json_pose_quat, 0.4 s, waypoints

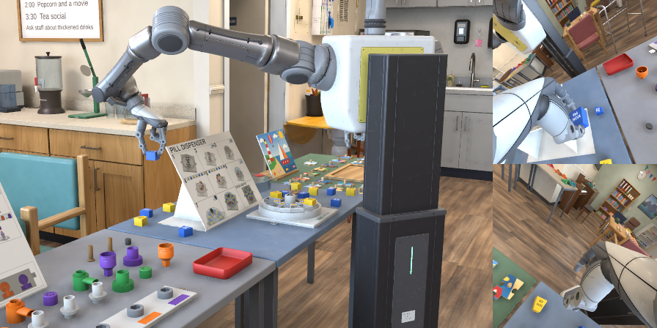R 485 -238 203, 0 0 -100, -72 -69 0, 35, tips 13 15 134, 16 86 135, 7 47 80, -11 43 71. L 331 618 262, 0 1 -100, 57 82 1, 18, tips 15 -26 134, 17 -72 135, 7 -48 68, -11 -46 60. Base. Camera -1527 1078 600, 90 -38 -20, -39 -92 0
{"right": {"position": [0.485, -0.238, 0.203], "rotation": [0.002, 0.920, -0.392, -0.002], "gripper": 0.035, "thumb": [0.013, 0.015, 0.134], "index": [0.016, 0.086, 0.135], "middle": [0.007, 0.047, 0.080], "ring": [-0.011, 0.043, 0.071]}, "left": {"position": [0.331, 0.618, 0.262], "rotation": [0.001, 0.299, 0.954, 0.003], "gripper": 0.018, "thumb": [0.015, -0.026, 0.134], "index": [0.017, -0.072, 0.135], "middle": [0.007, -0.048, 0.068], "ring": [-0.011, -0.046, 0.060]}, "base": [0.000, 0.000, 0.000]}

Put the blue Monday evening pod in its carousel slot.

{"right": {"rotation": [0.001, 0.920, -0.392, -0.002], "index": [0.016, 0.085, 0.135], "ring": [-0.011, 0.044, 0.071]}, "left": {"position": [0.328, 0.532, 0.292], "rotation": [0.001, 0.298, 0.955, 0.000], "gripper": 0.004, "thumb": [0.015, -0.038, 0.131], "index": [0.018, -0.061, 0.132], "ring": [-0.011, -0.046, 0.061]}, "base": [0.000, 0.000, -0.001]}
